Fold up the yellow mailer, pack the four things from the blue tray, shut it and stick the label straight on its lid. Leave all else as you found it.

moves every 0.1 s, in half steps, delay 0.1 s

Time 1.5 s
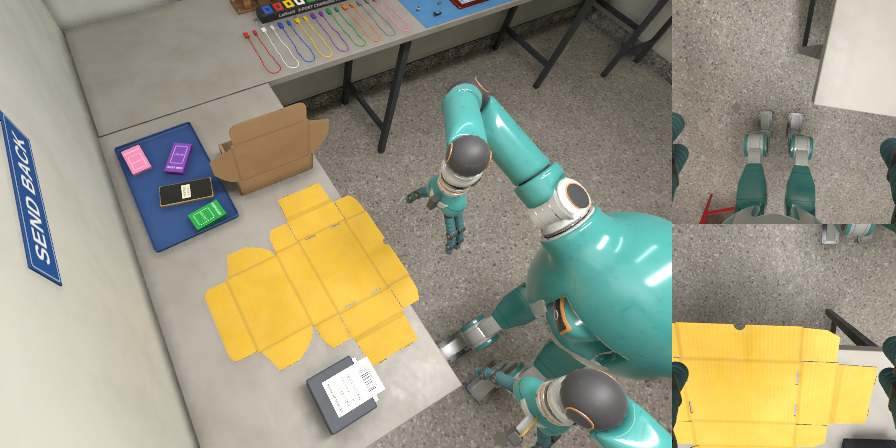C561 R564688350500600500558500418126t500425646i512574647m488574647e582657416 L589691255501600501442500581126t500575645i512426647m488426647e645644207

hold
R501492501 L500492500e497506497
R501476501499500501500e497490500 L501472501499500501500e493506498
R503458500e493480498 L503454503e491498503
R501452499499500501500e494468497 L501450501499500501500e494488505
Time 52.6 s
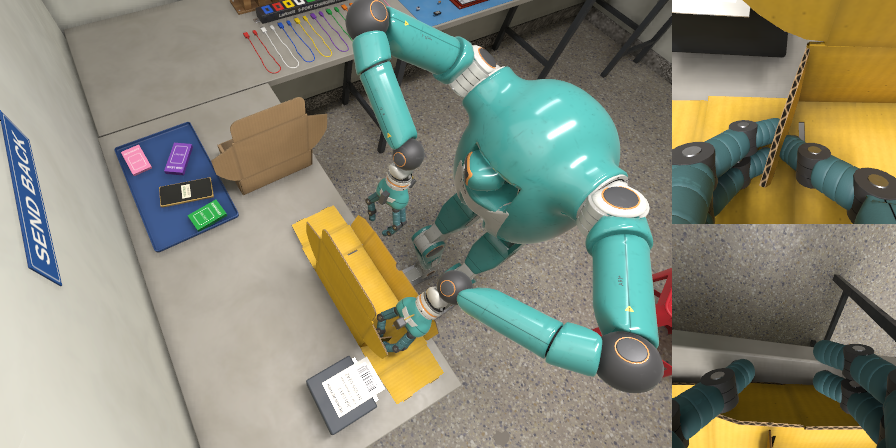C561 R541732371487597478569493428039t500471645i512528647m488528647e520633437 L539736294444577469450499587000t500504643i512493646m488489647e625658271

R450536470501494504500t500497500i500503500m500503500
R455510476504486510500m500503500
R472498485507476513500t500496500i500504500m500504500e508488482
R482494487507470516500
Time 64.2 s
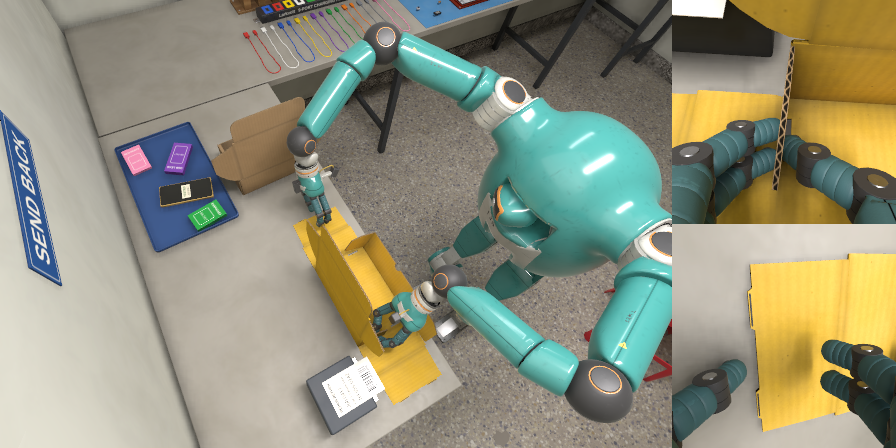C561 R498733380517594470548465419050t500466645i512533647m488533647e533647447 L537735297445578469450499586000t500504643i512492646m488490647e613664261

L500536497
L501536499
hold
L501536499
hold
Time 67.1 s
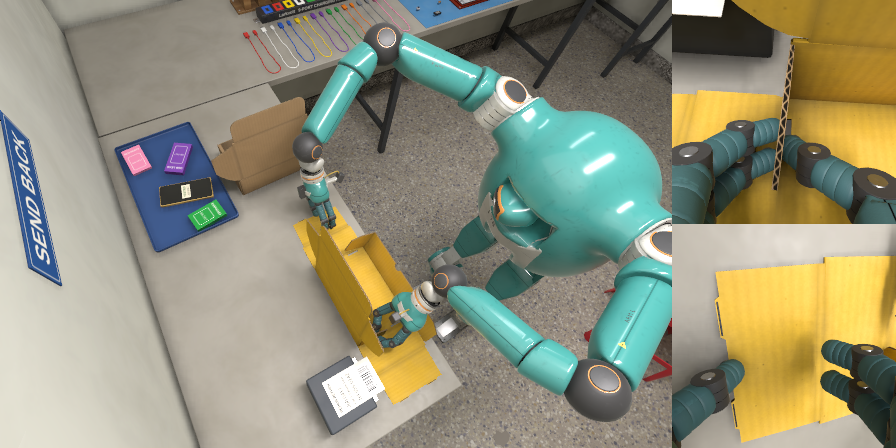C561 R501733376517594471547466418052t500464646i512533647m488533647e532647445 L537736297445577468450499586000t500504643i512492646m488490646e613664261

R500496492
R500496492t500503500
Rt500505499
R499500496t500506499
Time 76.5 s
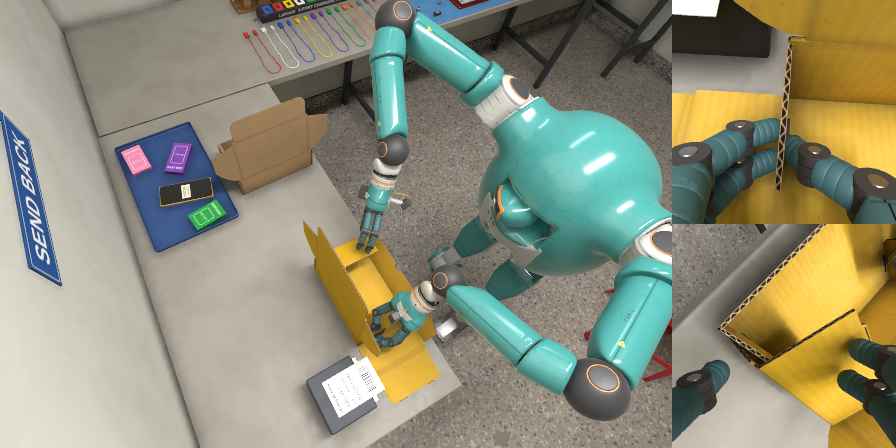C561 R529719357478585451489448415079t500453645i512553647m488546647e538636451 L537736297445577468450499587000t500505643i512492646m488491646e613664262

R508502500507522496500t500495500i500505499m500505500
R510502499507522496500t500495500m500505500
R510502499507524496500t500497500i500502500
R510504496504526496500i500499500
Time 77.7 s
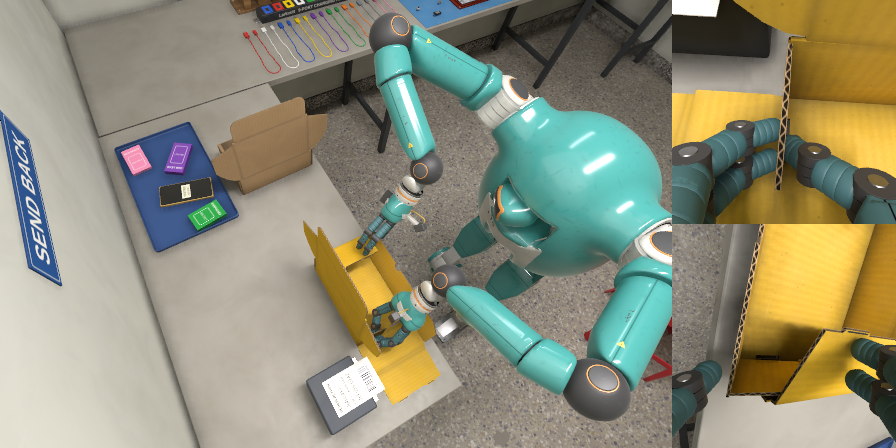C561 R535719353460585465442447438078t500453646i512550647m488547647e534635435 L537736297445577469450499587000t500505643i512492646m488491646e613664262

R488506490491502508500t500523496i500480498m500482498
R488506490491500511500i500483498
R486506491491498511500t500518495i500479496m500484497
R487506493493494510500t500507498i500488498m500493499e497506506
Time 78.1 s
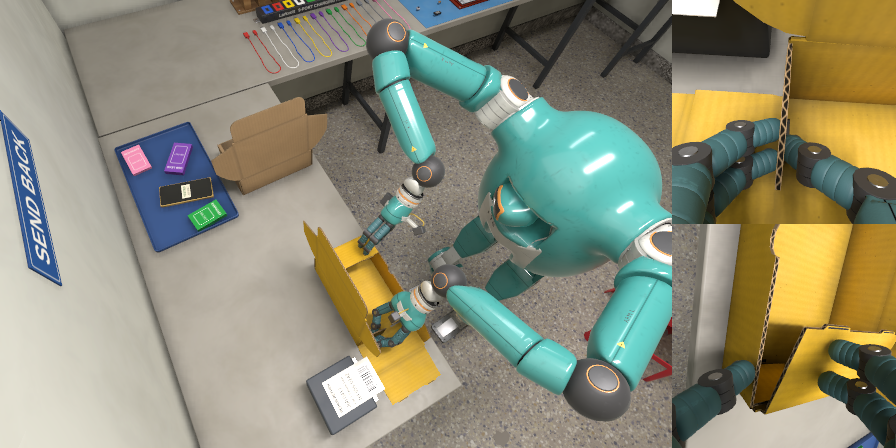C561 R533719351453579460446439443039t500475643i512534646m488528645e533639434 L537736297445577468450499587000t500505643i512492646m488491646e613664262

R487508493496490507500t500495502i500497500m500503501
R490508490507484499500t500485504i500508502m500514503
R492512488520482489500t500488503i500505502m500510502 L504540496
R493514490526482484500t500489502i500506502m500507501
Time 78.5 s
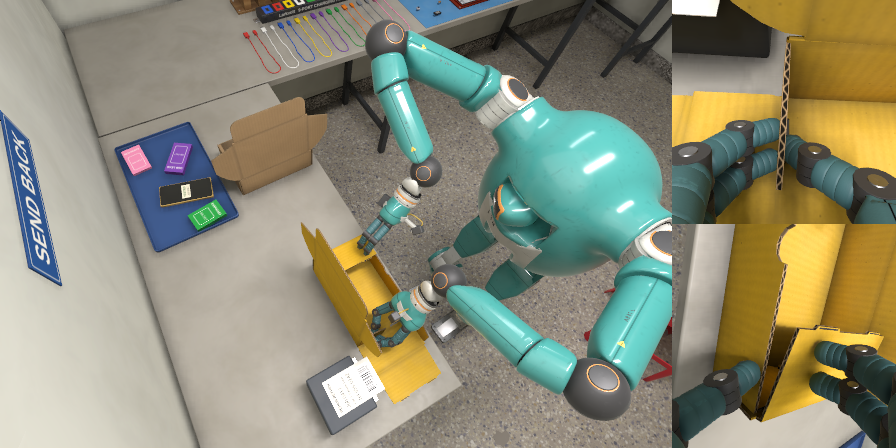C561 R531720350455579457452439438044t500469645i512532646m488530646e533637435 L537736297445577468450499586000t500505643i512491646m488491645e613664262

R495514491529482481500t500496501i500500501m500501500
R495512491532486481500t500499500m500499500
R495512491533492480500t500508499i500495499m500495499
R495514491533498480500
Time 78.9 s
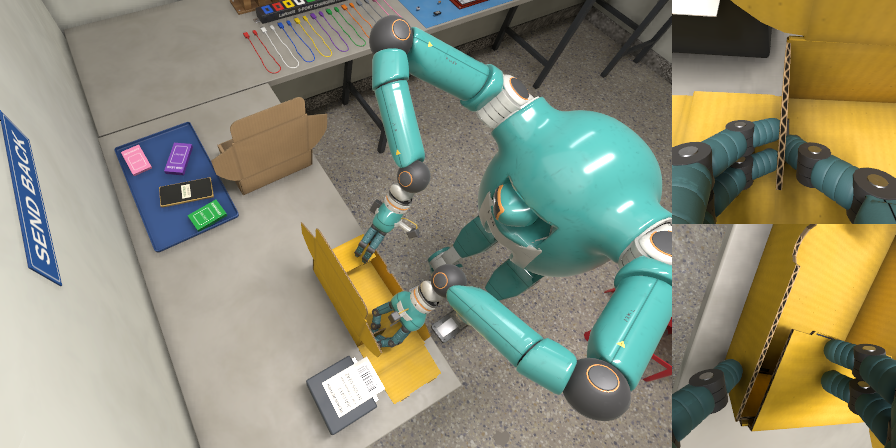C561 R531722349471591471453460421053t500463646i512534647m488533646e535632427 L537736297445577468450499586000t500505643i512491646m488491645e613664262

R493514493532502478500
R492514494532504478500t500507499i500497500m500495500
R492516497532508478500t500508499i500496500m500494500
R492514497530512477500t500508499i500495500m500493500
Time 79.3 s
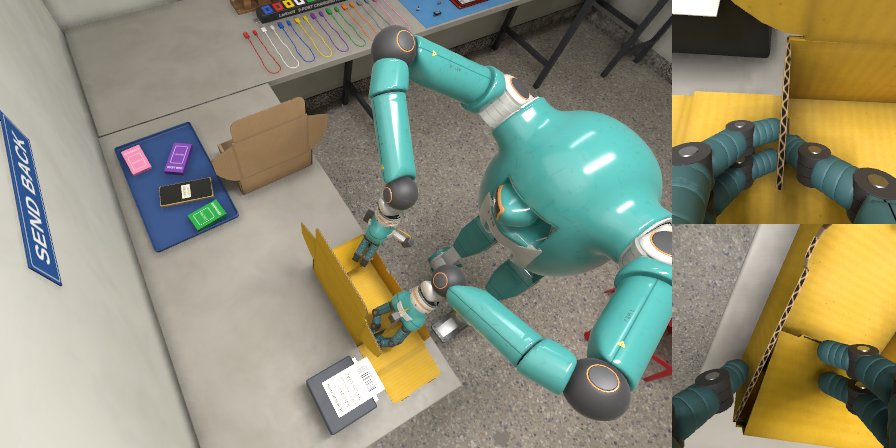C561 R531725349485599494448487416044t500469645i512529646m488530646e534633416 L537736297444577468450499586000t500505643i512491646m488491645e613664262

R492514497529514475500t500509498i500495499m500492499
R490514498528516477500t500510498i500494499m500491499
R489516500523520478500t500510498i500494499m500491499
R489514502520522481500t500507499i500497500m500495500e497528465
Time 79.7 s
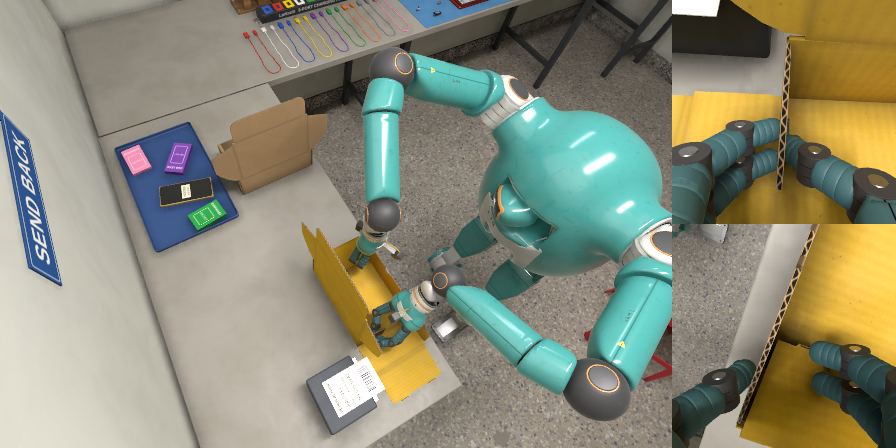C561 R531726349503599515439513422032t500475644i512523645m488524645e534639406 L537736297444577468450499586000t500505643i512491646m488491645e613664262

R489512505516522482500t500504499i500499500e498522472
R491512505510518488500t500501500i500503501m500501501
R494508505504512496500t500497501i500505501m500504501
R497506506501504501500t500489501i500513501m500512501
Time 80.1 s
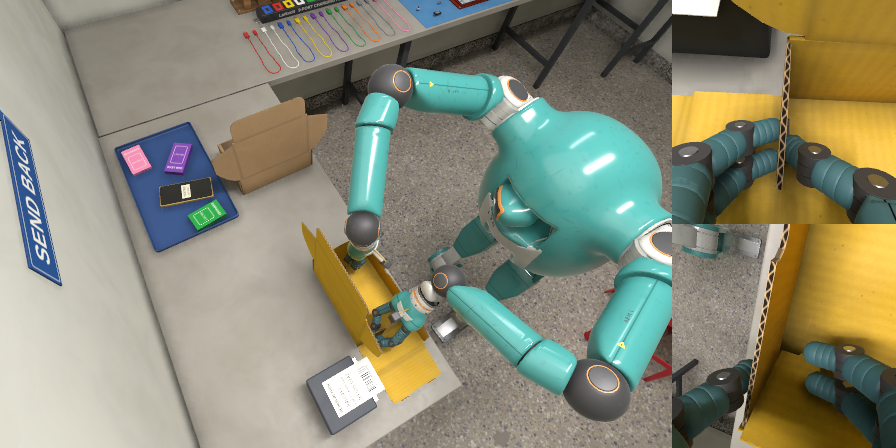C561 R530728349516596522432527432029t500476644i512522646m488522646e533642403 L537736297444577469450499586000t500505643i512491646m488491645e613665262

R498506507498500504500t500494501i500506501m500507501
R498504507497496506500t500489500i500511500m500516501
R497504508498492507500t500497500i500503500m500510501
R495504510498484507500t500492500i500508500m500516500
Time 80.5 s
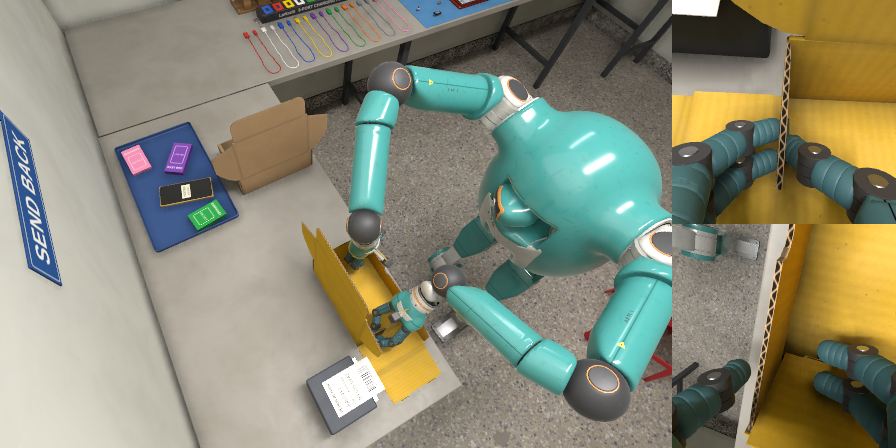C561 R531728350513597520432524430049t500466645i512533647m488532646e533640405 L537736297444577469450499586000t500505643i512491646m488491645e613665262

R495504513500476506500t500497500i500504500m500511500
R493504513501468507500t500493500i500507500m500514499
R493502513504464507500t500496500m500509500
R491502511504464507500t500494500i500506500m500509500
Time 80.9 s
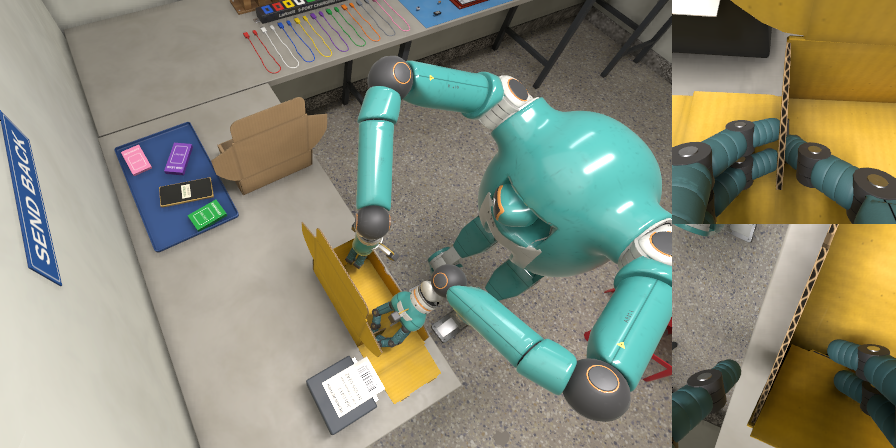C561 R531728353504598522446520418065t500460645i512539647m488546646e534639407 L537736297444577469450499586000t500505643i512491646m488491645e613665262

R490504510503466506500t500498500i500502500m500503500e504488502
R491504505504468504500m500499500e504490499
R491504503506470503500t500503500i500497500m500498500
R492504500506472503500t500501500i500499500m500495501
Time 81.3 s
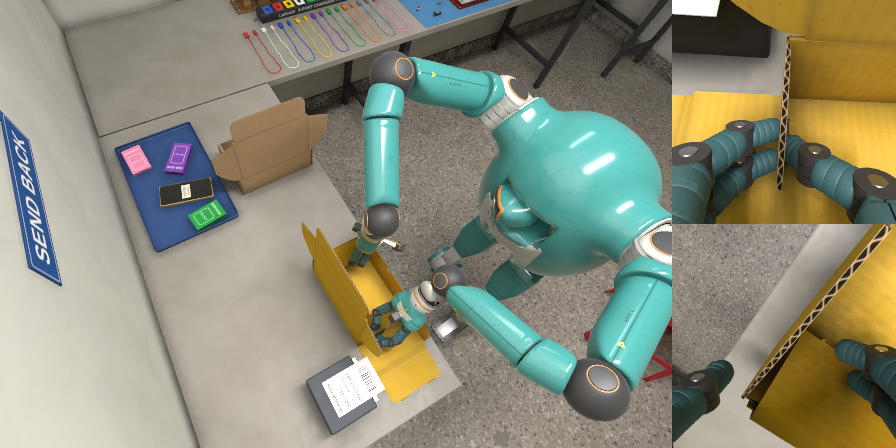C561 R529728355494597524468520408072t500457645i512542647m488551646e534637407 L537736297444577468450499586000t500505643i512491646m488491645e613664262

R490504498504476502500t500507500i500495500m500494501
R494502497503486500500t500517497i500488498m500486500
Rt500526494i500480497m500479498
Rt500495500i500502500m500492500
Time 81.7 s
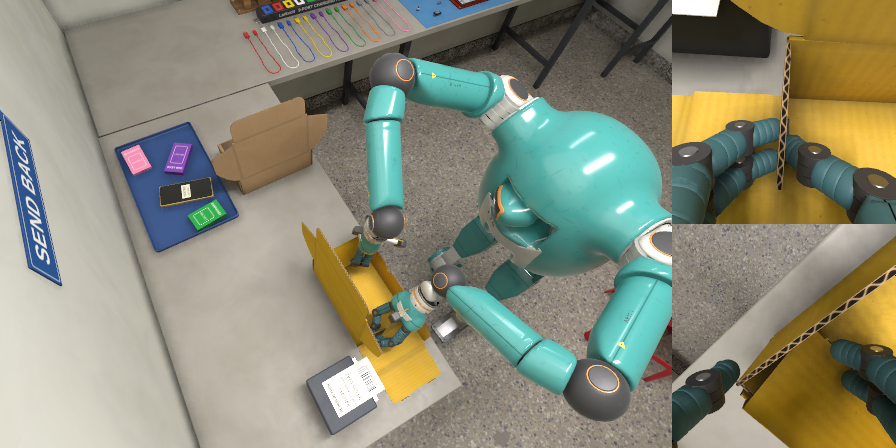C561 R528728355489596524481522404053t500469644i512534646m488544647e534637406 L537736297444577469450499586000t500505643i512491646m488491645e613664262

Rt500487502m500496500
Rt500484502m500497500
R494504500503500500500t500496501i500503501m500494500
R493504498504490502500t500502500m500493500
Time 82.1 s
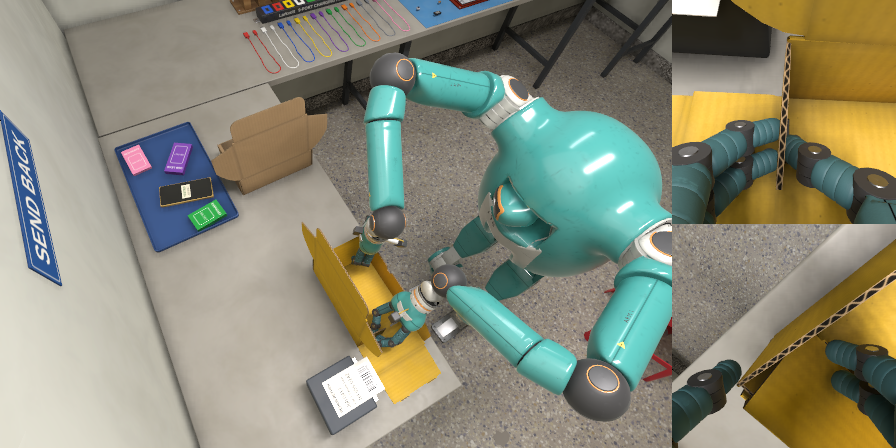C561 R528728355489596524481522404063t500459646i512537646m488540646e534637406 L537736297444577469450499586000t500505643i512491646m488491645e613664262

R490504498504480502500t500503500i500497500m500498500
R489504497504476502500t500505500i500496500m500501500
R489504497506476503500t500503500i500498500m500498500
R490504495506474503500t500505499i500497499m500495499
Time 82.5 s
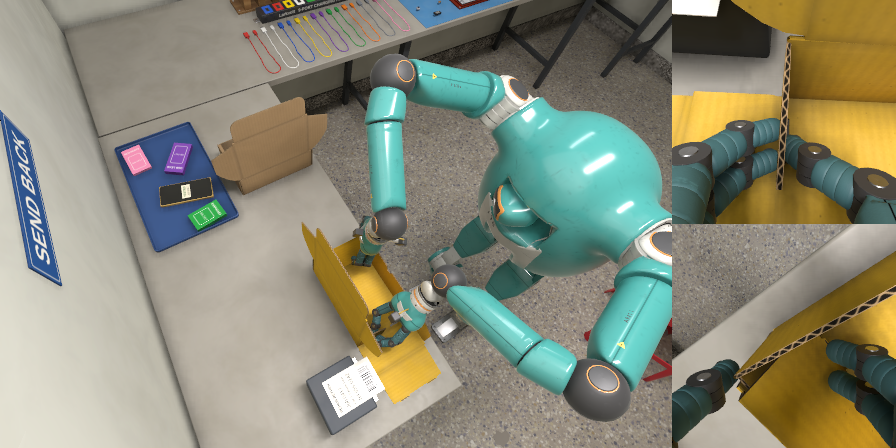C561 R527728355484595525495524403057t500463646i512535647m488539646e534637405 L537736297444577469450499586000t500505643i512491646m488491645e613664262

R490504495504470502500m500495500e503496494
R490504495504468502500e503494497
R490504495503468500500i500499500e501496501
R490504495503466500500
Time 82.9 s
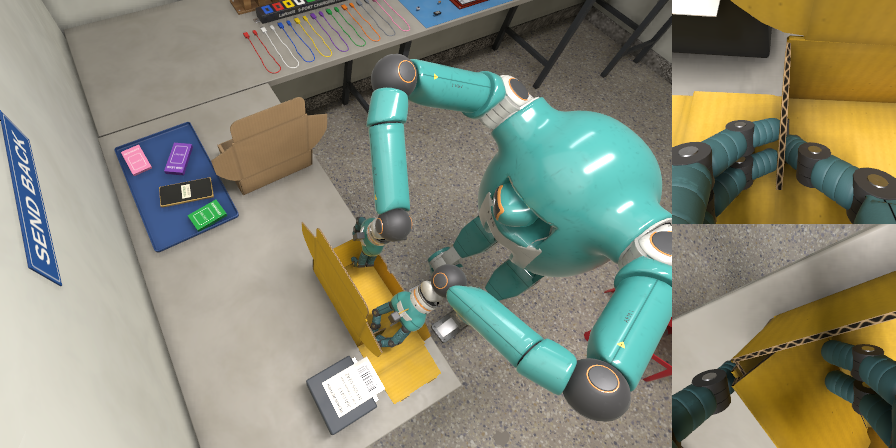C561 R525728354476594523516528405050t500466645i512533646m488535646e535636405 L537736297444577469450499586000t500505643i512491646m488491645e613664262

R489502497503464500500
R490504498501462499500t500504500i500496500m500495500
R490504498501462499500
R490504498500462500500
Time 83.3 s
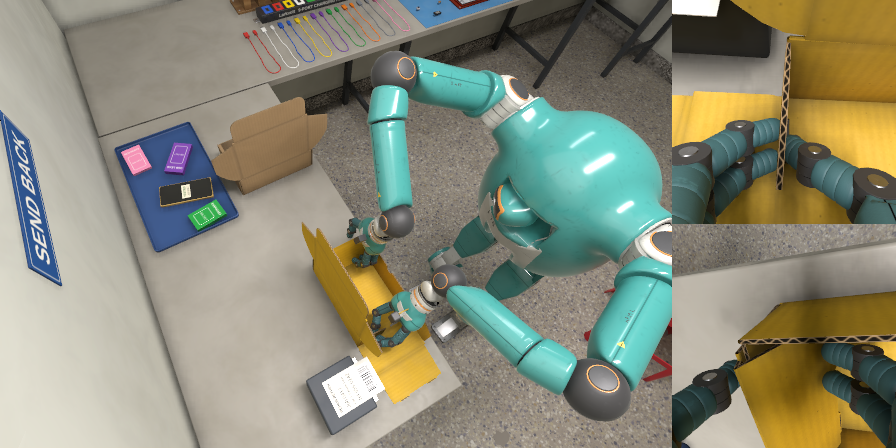C561 R523728353471594517542528414047t500468645i512533646m488532646e534636408 L537736297444577469450499586000t500505643i512491646m488491645e613664262

R489504497501462501500
R489504497501464501500
R490504498500466500500e499494517
R489504500496474501500
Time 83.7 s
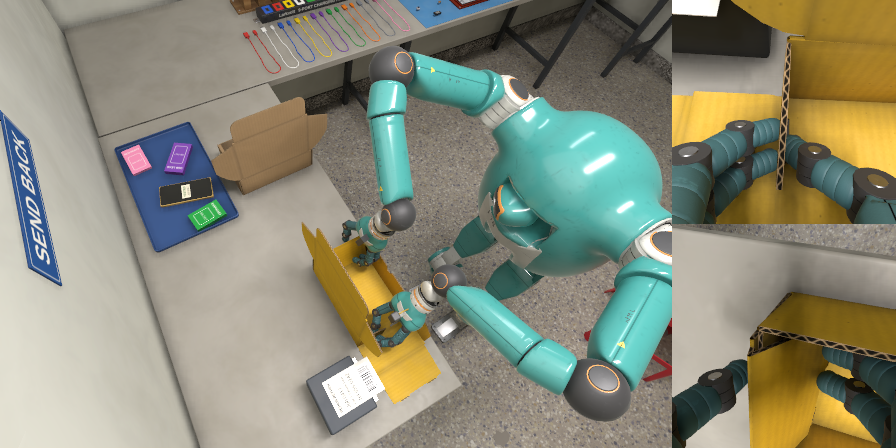C561 R522728352467594508564528428045t500470645i512534647m488530646e534636412 L537736297444577469450499586000t500505643i512491646m488491645e613664262

R489504500491482505500
R489504500486490508500
R490504501483498508500
R490504501478506509500
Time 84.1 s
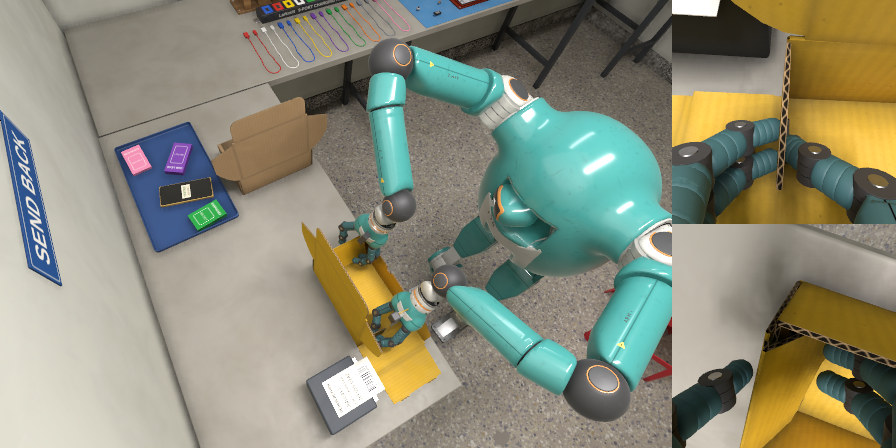C561 R521728352463593496571525434045t500470645i512534646m488530646e533636418 L537736297444577469450499586000t500505643i512491646m488491645e613665262

R492506500476510509500
R492504497471514510500
R493504496470518512500
R494504497469520510500t500504500i500493500m500497500
